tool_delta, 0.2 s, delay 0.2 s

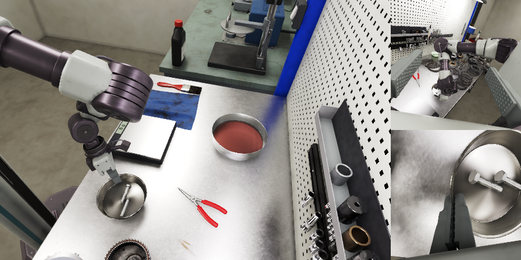R -218 704 416, 30 93 -19, 41 -31 -86, 2. L -319 139 788, 35 7 -94, -93 -7 -35, 104. Camera 726, 3 73 69, 100 -5 0

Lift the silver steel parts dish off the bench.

R516512460499500500498 L500500500500500500500
